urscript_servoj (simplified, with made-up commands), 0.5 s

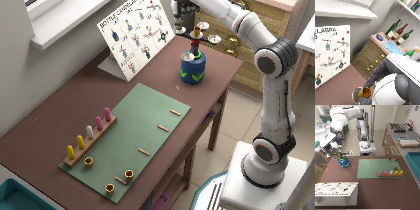R joints 25 10 75 -59 92 35, 550 -346 1071, 1 0 -100, 9 -100 0, 12, tips 21 43 177, 22 87 178, 10 64 89, -14 61 79, -31 59 72. Torso joints 321. Camera 188 834 1934, 24 -62 -75, -93 -37 1
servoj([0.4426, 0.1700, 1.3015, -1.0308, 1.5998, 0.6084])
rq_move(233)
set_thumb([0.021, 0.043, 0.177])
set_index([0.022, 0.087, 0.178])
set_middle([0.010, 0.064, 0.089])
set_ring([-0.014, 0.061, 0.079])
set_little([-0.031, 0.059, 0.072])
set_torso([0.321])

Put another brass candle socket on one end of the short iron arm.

servoj([0.4435, 0.1625, 1.3390, -1.0209, 1.5661, 0.6378])
rq_move(255)
set_thumb([0.022, 0.059, 0.173])
set_index([0.024, 0.071, 0.173])
set_ring([-0.015, 0.061, 0.079])
set_little([-0.030, 0.059, 0.072])
